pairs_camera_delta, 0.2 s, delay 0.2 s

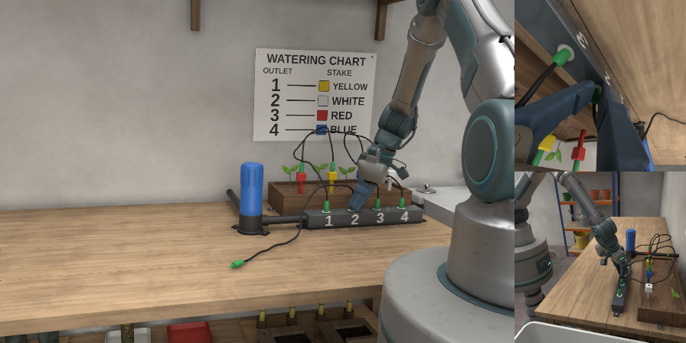R 264 88 1212, -35 87 36, -53 13 -84, 11. Base. Camera 405, 3 -98 -22

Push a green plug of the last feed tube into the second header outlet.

position x=-1 y=+7 z=+2 rotation rx=-0.4 ry=+0.1 rz=-0.3 grip=-11 | base forward=+0 left=+0 turn_left=+0.0
